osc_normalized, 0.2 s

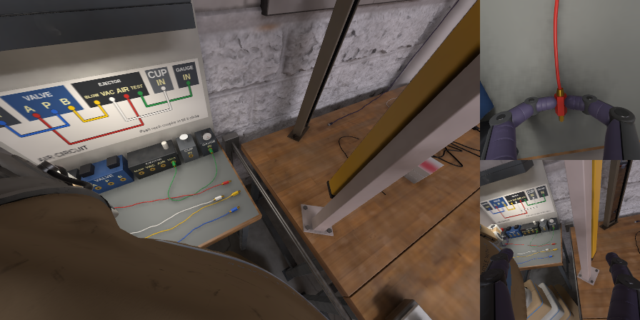R 240 -254 544, 45 78 -44, 76 -59 -27, 126, tips 0 -74 146, 0 74 147. L 21 696 8, 0 0 -100, -73 -68 0, 9, tips 0 14 130, 0 -12 130. Base. Head 27 51. Camera 79 35 671, 56 29 -78, 45 -89 0

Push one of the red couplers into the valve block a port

[0.000, 0.000, 0.000, 0.000, 0.000, 0.000, -1.00, 0.000, 0.000, 0.000, 0.000, 0.000, 0.000, 0.005, -0.001, 0.050, 0.044, 0.008, -0.084, 1.00, 0.000, -0.008, -0.005, 0.000, 0.008, -0.004, 0.000, 0.000, 0.000, 0.000, 0.000]
